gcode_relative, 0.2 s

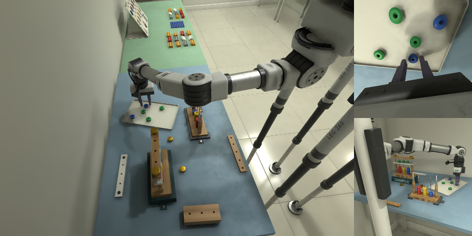R 810 -255 831, -1 -1 -100, 100 1 -1, 33. Base. Camera 706 490 1521, -5 -66 -75, -99 12 -4

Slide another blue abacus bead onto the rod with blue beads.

G91 G1 X0.3 Y0.4 Z-6.5
